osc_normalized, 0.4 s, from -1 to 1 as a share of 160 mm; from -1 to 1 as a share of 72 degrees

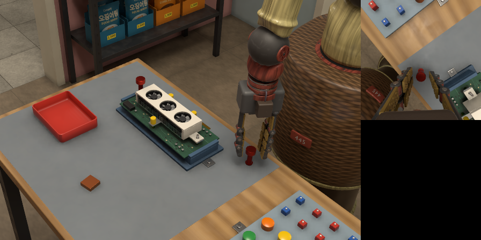R 364 -36 53, 0 0 -100, 78 -62 1, 42. Camera 1139 458 885, -56 -52 -64, -70 71 3

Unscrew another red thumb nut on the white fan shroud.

[0.008, -0.088, 0.346, -0.002, -0.001, -0.255, 0.37]
